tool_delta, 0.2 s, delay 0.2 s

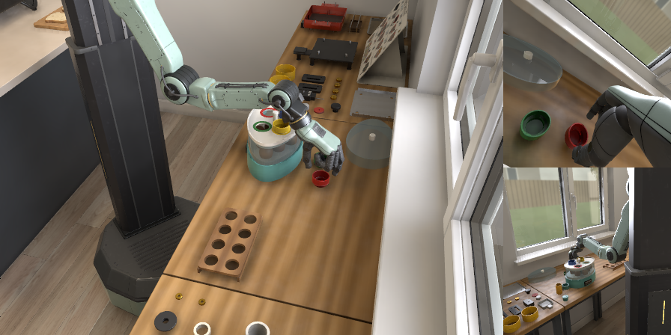R 199 890 1095, 0 100 0, 90 0 -43, 41, tips 19 15 149, 19 97 150, 8 52 90, -13 49 79. Base. Camera 957, -1 63 78, 100 1 0

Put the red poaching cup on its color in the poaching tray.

R500499528500500500498t500502500i500498500m499500499r500500500 B500500500
